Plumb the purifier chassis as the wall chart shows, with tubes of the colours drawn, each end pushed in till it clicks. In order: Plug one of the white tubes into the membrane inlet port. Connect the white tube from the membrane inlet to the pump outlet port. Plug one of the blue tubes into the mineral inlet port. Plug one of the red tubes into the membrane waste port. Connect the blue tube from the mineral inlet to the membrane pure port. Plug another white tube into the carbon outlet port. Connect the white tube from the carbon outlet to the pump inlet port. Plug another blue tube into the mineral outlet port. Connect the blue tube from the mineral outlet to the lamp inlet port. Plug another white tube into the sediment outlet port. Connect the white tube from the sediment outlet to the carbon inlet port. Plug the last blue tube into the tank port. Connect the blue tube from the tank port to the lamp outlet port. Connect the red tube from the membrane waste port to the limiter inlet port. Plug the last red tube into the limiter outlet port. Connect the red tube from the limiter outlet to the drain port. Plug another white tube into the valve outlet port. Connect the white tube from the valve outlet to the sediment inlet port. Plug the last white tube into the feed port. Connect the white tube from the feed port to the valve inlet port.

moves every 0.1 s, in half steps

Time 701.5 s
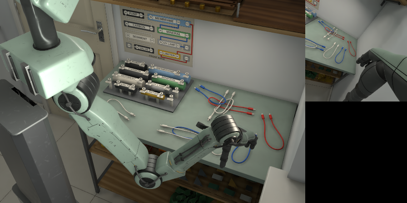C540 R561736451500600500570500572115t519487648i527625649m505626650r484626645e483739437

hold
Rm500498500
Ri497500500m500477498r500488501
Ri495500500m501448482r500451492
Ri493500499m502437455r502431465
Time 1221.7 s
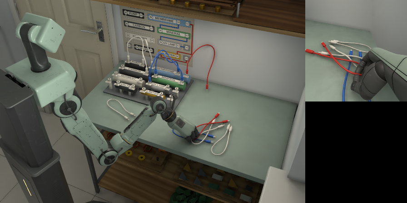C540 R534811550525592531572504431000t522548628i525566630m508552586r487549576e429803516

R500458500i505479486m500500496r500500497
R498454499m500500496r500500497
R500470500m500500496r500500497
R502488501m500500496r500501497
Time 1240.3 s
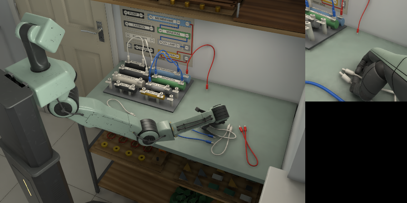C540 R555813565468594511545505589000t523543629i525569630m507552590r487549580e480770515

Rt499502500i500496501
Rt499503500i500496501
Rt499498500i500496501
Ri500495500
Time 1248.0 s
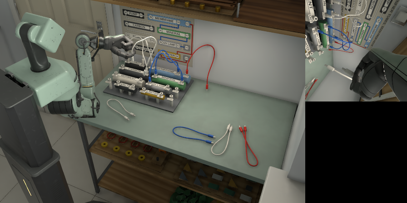C540 R466727610580531449554500584000t524546629i525561630m508554576r487552567e404780573

R483544513
R494536506t502523486i505479485
R499522502t501519489i504482488m500501499
R500506500t501515492i503486491m500501498r499501498
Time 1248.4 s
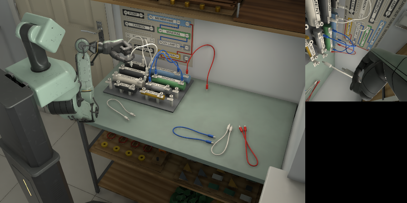C540 R465734611580531449554500584000t524546629i525561630m508554575r487552567e403784568

Rt500512494i502489494r499501499
Ri502489493
Rm500500501r500499501
hold
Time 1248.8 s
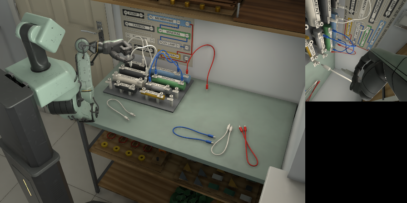C540 R465733611580531449554500584000t524545629i527562631m508555574r486552566e403784568

R500500500
hold
hold
hold
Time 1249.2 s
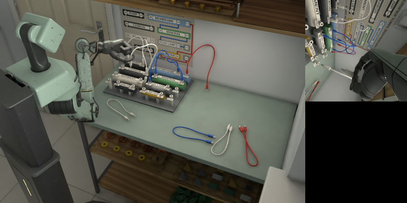C540 R465734611580531449554500584000t524545629i527562631m508555575r486552567e403784568

hold
hold
hold
R501512498
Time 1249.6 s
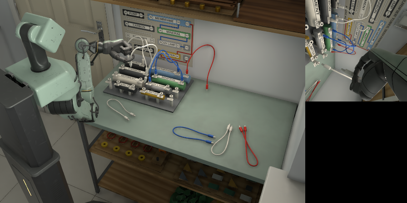C540 R465734611580531449554500584000t524545629i527562631m508555575r486552567e403784568

R501526496
R501536496
R503544497
R504554495
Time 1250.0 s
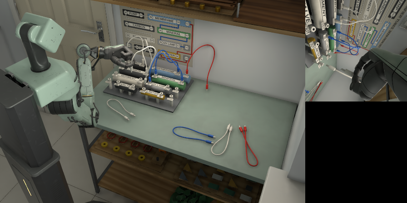C540 R465743610580531449554500584000t524545629i527562631m508555575r486552567e403788563

R504562495
R504568495
R504570495
R504572495
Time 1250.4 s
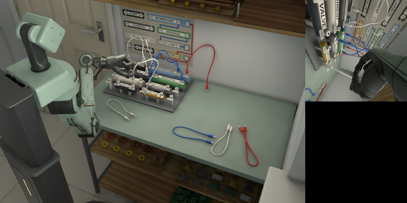C540 R466758609580531449554500584000t524545629i527562631m508555575r486552567e403795552

R504572495
R504572495
R503570497
R504566506502504505500
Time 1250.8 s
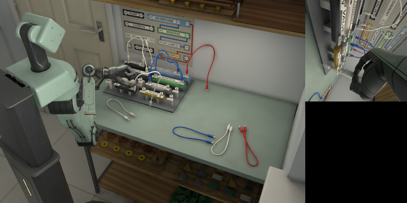C540 R467774608580531448554500584000t524545630i527562631m508555575r486552567e403800542

R508554513504508512500t500514492i501487491
R513530524508512520500t500516491i501485490
R515506530512516525500t501518489i503483488
R513492536513518530500t501520487i503481486
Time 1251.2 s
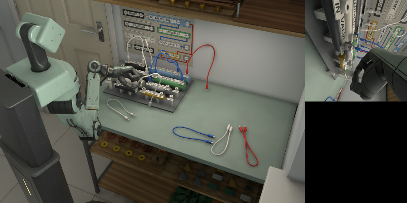C540 R469780614568546443563504578000t524545629i525561631m508555575r486552567e406797549

R514488541513520530500t502523486i504479485
R515484548513520530500t502525484i505478483
R517484555514518528500
R520488560512516525500
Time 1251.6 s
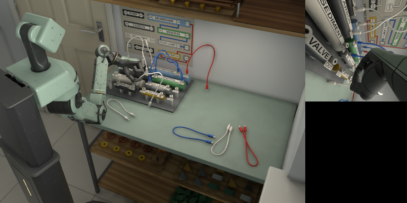C540 R472778625547564439572512568000t524546629i526561630m508555575r486552567e412785566

R523492563510512520500
R522496558508508513500
R521500550506504508500
R518504540504502506500
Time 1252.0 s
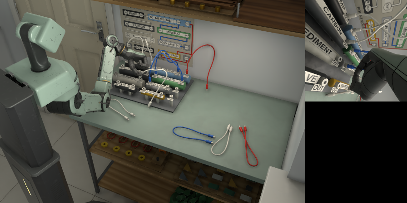C540 R476777637536571439575516564000t524546629i526561630m508555575r486552567e418773577

R516506533
R514506526
R511506518
R506504508t502523485i505479484
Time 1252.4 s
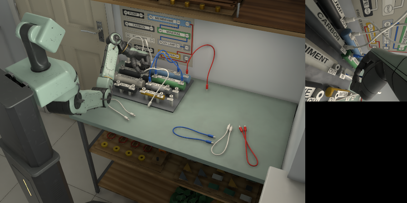C540 R479779642536571440575517564000t524546629i526561630m508555575r486552567e420769580

Rt502519489i504482488m500500499r500501499
Rt501515491i503486491m500500498
Rt500512493i502489493m500500499
Rm500500501
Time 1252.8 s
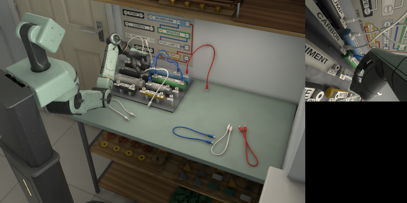C540 R479779642536571440575516564000t524545629i526561631m508555574r486553566e420769580

Rr500500501
hold
R499500502499498497500r500499501
R494500506495488496500
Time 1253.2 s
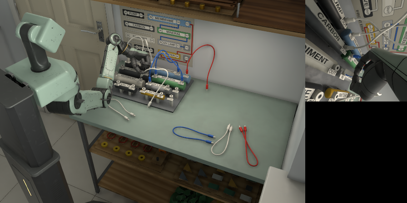C540 R479779642538571440574516566000t524545629i527561631m508555575r486552567e420769580

R488502511490476492500
R485502514488472492500
R485504514488472492500
R490502509490478492500m500499501
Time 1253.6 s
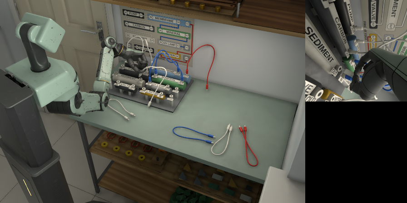C540 R476779645554563444560518578000t524545629i527561631m508555575r486552567e416773578

R496504505493488496500
R499504502498494499500
R500506500
R503504499
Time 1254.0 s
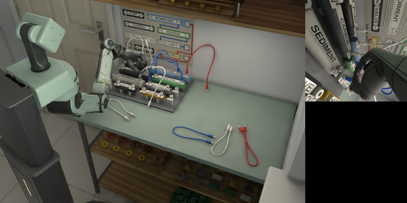C540 R476780646557561445557519580000t524545629i527561631m508554576r486552567e415774577

R506502500
R509504499
R507504498
R507502498
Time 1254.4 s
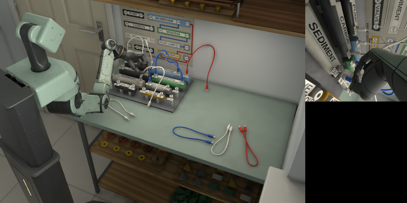C540 R478781645557561445557519580000t524545629i527561631m508554576r486552567e416775576

R507502498
R505502498
R503502497
R503502499
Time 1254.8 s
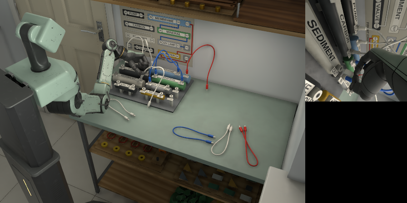C540 R479781645557561445557519580000t524545629i527561631m508554576r486552567e417775576

R500502500
hold
hold
R500500500
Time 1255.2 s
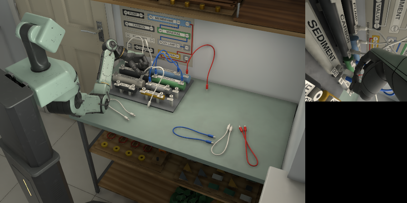C540 R479782645557561445557519580000t524545629i527561631m508554576r486552567e416775576

hold
R500500500499500497500
R493500502498498489500
R486498504496494480500
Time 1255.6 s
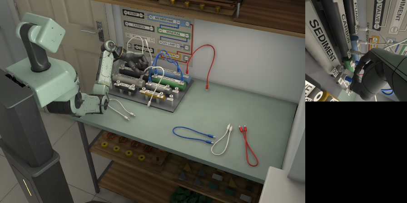C540 R478781645561557445557516580000t524545629i527561631m508554576r486552567e415776575

R484498503495494473500
R484498503495494471500t500514493i501487492
R484500503495494473500t501516491i502485490
R486502504493492472500t501518489i503483488
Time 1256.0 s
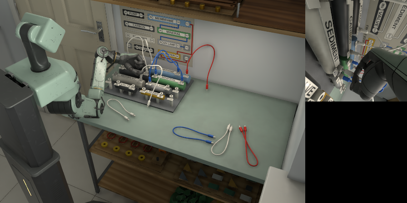C540 R475780646573542446556508582000t524545629i525561631m508554576r486552567e410780572

R484502503493492470500t502521487i504481486
R487502502496494475500t502523486i505479485
R493502502501498492500t502525484i505478483
R500502500508500509500
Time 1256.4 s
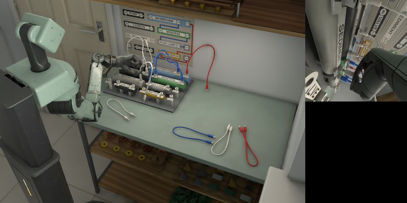C540 R473780647579532448554502584000t524546629i525561630m508554576r486552567e407783569

R503500499511500517500t502523485i505479484
R503500499511500517500t502519489i504482488m500501499
R500500500507500511500t502521487i504480486
Rt502523485i505479484
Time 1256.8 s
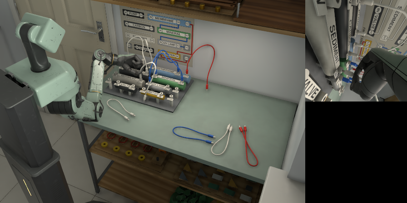C540 R473780647576543451554502584000t524546629i525561630m508555575r486552567e408783569

Rt502524484i505478483
Rm500499501
R500502500
R500508500
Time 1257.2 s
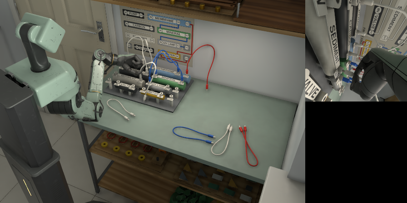C540 R473780646576543451554502584000t524546629i525561630m508554576r486552567e408783569

R500514500
R500520500
R500526500t502521487i504480486
R502526501t502519489i504482488m500500501r500500501
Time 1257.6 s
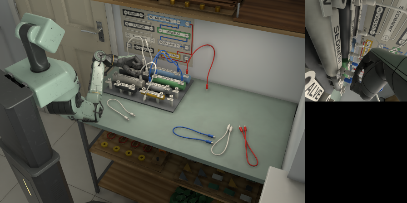C540 R473782646576543451554501584000t523546629i526561630m508554576r486552567e408783568

R502528501t501517490i503484489m500500502
R502530501t501516490i503485490r500499502
R497526503m500500502
Rt501517490i503484489r500499502
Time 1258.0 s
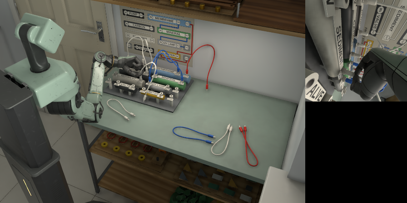C540 R474783646576543451554501584000t523546629i525562630m508554578r486551569e408784568

R494528504t502517490
R497528503i504483489
R497526501t502518489i504482488
R497518503t502519489
R497508503t502519488i504481487r500500499
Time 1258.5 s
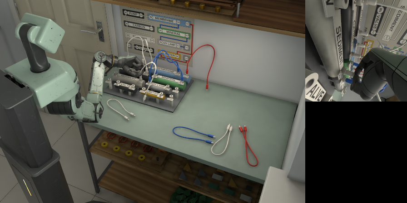C540 R474783646575544451554501584000t523546629i525562631m508554579r486550570e408784568

R497502501
R497500501t502520487m500500499
R497500501t502521487i504480486r500501499
R497500501
Rt503522486i505479485
Rm500500499
hold
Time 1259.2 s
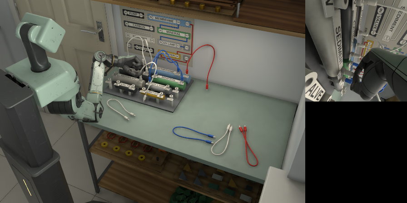C540 R474783646576543451554502584000t523546629i525561630m508554577r486551569e408784568

Rt502515490i503487490m500500502r501499502
Rt500500498i500503497m500501505r501498507
Rt499490500i498515500m500499506r500498509
Rt499488501i498516501m499499509r500498508
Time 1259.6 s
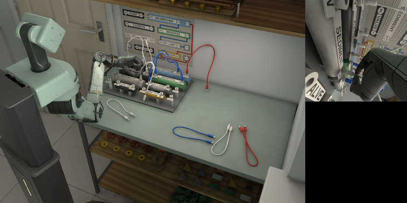C540 R473783646576543451554502584003t522540628i524571630m508553583r487549577e408784568

Rt499489501i498513501
Rt500496500i499504500m500499504r500500502
Rm500500502
hold
Rt500501500i500499500
hold
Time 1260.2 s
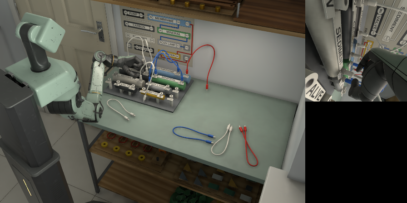C540 R473783646576543451554502584012t522534629i523579630m508552589r487548580e408784568

R497496503
R492494506
R487492506499498502500
R485490506498496506500
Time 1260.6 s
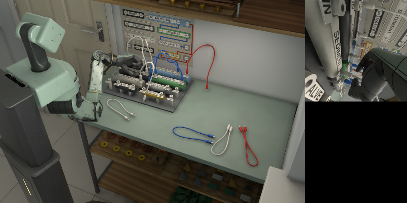C540 R471782648576544451553503585012t522535629i523579630m508552589r487548580e407783569

R484486505496492507500
R482484504492488510500
R484486499492484512500
R486488491491480514500
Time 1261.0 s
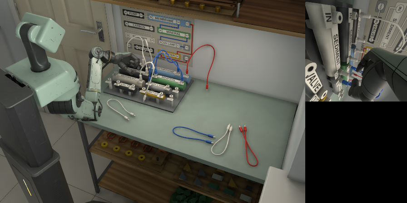C540 R467779648577547457543512590012t522535629i523579630m508552589r487548580e407783569

R491492482490474516500
R496494480490472516500
R498496474488470515500
R501498473491468514500
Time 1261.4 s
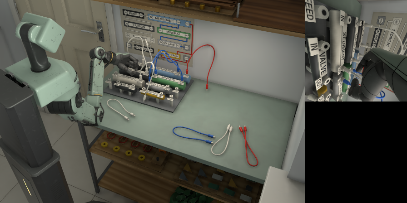C540 R466778644580553471520523595012t522535629i523579630m508552589r487548580e409787564

R503502472494466513500
R504502470494466511500
R507504468495466509500
R507506467496466507500
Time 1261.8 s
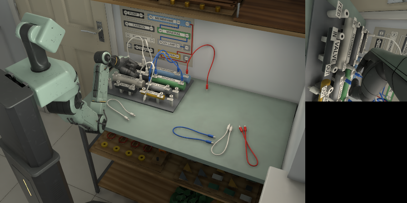C540 R467779638581558491492527596012t522535629i523579630m508552589r487548580e413792556

R507508467497466508500
R509508469500466506500
R509508467501466504500
R509510467501466504500
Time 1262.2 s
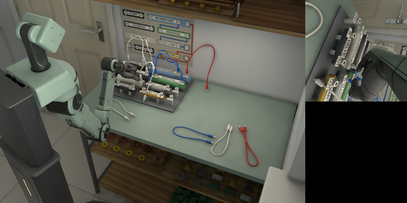C540 R469780632578561513465526590012t522535629i523579630m508552589r487548580e417796546

R509510467502464505500
R509510467505464504500
R508512465506466502500
R508512465508466501500
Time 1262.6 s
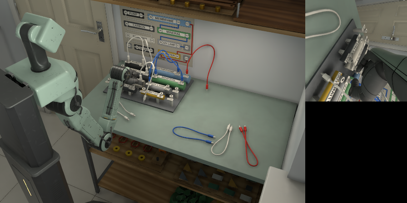C540 R470782626571561536441522578012t522535629i523579630m508552589r487548580e420800536

R509512467511466499500
R509514467511466499500
R509514467513468500500
R509514467515468499500
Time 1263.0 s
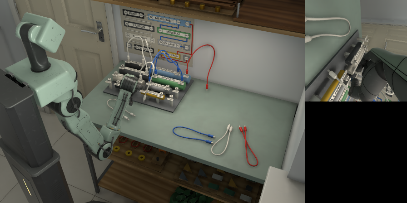C540 R471785619559556559423516562012t522535629i523579630m508552589r487548580e421803525

R507516467518468498500
R507518467520470498500
R509520467522472499500
R510522470524474498500
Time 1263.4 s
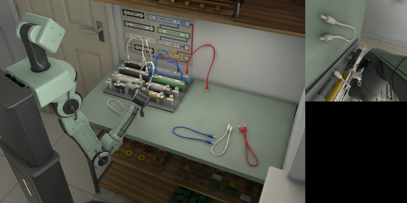C540 R472788613544544579411508545012t522535629i523579630m508552589r487548580e419805516

R509524474525478496500
R509522480525482496500
R509522486522486497500
R508522494518490498500
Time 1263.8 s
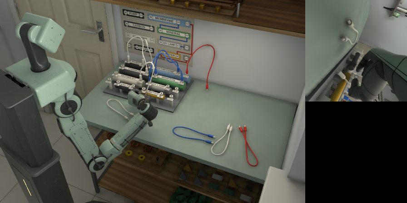C540 R473792609534527590406504534012t522535629i523579630m508552589r487548580e416806510

R507522504511496498500
R507520511
R504512508
R501504503500498500500
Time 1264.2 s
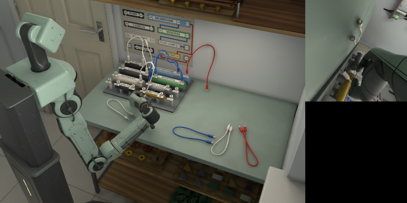C540 R474795611533524591406503533012t522535629i523579630m508552589r487548580e415807510

hold
hold
hold
hold
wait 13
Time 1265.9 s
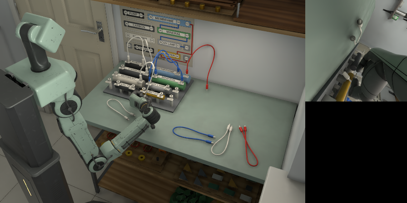C540 R474795611532524592405503532012t522535629i523579630m508552589r487548580e416806510

R506504515
R509508529498502499500t500503500i500496500
R510508533t500502499i500497499
R510506531t501509496i502491496m500500497r500500497
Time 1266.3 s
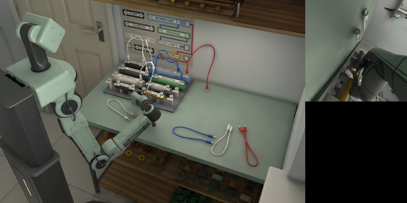C540 R476797617533524591406504533008t522537628i524576630m508552589r487548580e418806512

R509504524t500501500i500498500m500500501r500499500
R508502520t500501500i500498500m500500501r500500501
R505500516t501507497i501493497m500500498r500501498
R502500511t500499501i500501501m500500501r500501500
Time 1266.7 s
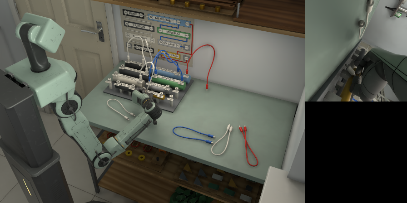C540 R478797620533524591406504533000t523544625i525569627m508552587r487549578e420805514

R503500510r500500501
Rt499493505m500500502
Rt499493505i499503501
Rt498492505i499503501
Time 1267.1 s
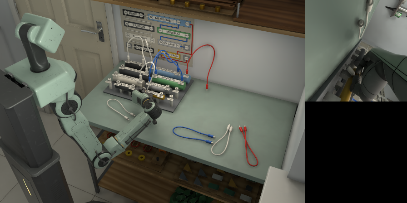C540 R477797620533524591406504533001t523543626i524574630m508552590r487549580e420805515

Rt498491505i499502501
Rt499496504i500499501
Rt499500503i500496500
R508502509i500495500
